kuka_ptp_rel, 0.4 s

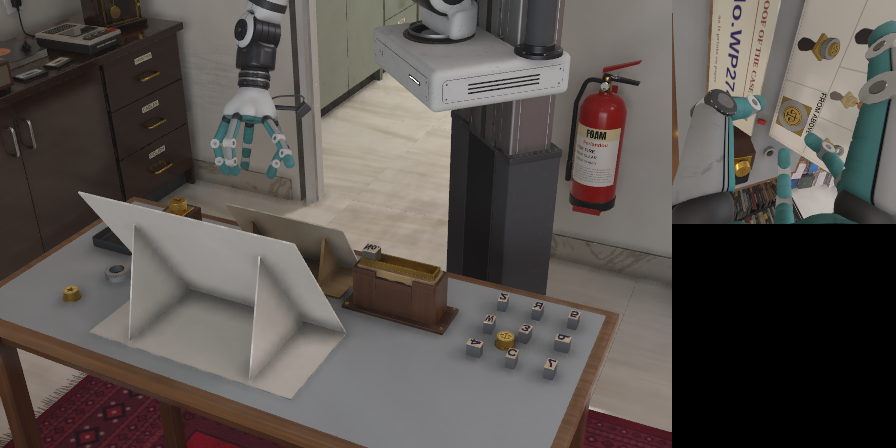R joints -3 25 133 77 24 -78, 498 126 226, 25 41 -88, 95 8 30, 64, tips 0 -47 147, 112 -37 129, 21 29 147, -21 30 147, -110 -36 131. Torso joints 788. Base. Camera 738 1524 880, -25 -84 -48, -95 30 -3

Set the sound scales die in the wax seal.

PTP_REL {A1 -9.60, A2 -2.46, A3 4.75, A4 3.40, A5 0.01, A6 20.67}
GRIP(49.5)
SET_thumb({thumb_x 0.0, thumb_y 4.3, thumb_z -0.9})
SET_middle({middle_x -0.7, middle_y -1.0, middle_z -0.9})
SET_ring({ring_x 0.7, ring_y -0.6, ring_z -0.9})
